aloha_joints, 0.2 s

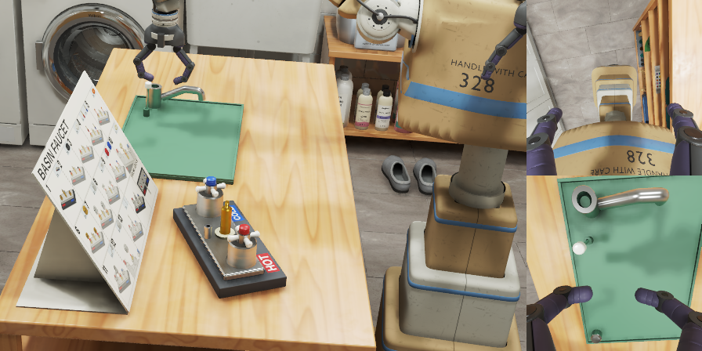R joints 26 126 -93 71 -35 49 -30, -36 -759 984, 1 1 -100, 0 100 1, 46, tips 0 -32 130, 0 31 131. L joints 166 -12 -124 82 -29 78 -62, 283 -8 1226, 0 0 -100, 0 -100 0, 126, tips 0 75 146, 0 -74 147. Torso joints 505. Base. Camera 1830 -332 1810, -87 -8 -48, -13 99 8
[2.900, -0.211, -2.166, 1.434, -0.500, 1.363, -1.074, 1.00, 0.000, 0.075, 0.146, 0.000, -0.074, 0.147, 0.459, 2.207, -1.630, 1.241, -0.609, 0.857, -0.521, 0.37, 0.000, -0.032, 0.130, 0.000, 0.031, 0.131, 0.505, 0.000, 0.000, 0.000]

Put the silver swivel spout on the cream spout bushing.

[2.900, -0.212, -2.167, 1.433, -0.500, 1.364, -1.075, 1.00, 0.000, 0.075, 0.146, 0.000, -0.074, 0.147, 0.529, 2.123, -1.831, 1.020, -0.522, 0.981, -0.632, 0.37, 0.000, -0.032, 0.130, 0.000, 0.031, 0.131, 0.505, 0.000, 0.000, 0.000]
